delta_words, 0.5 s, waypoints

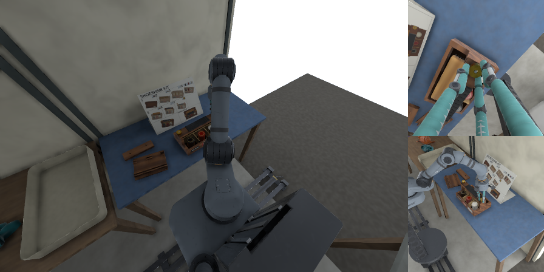R 72 651 701, 0 100 0, 93 0 36, 29. Base. Camera 807, 0 79 61, 100 0 0

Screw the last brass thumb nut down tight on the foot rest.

R right 0 cw 3 open 10 B500500500
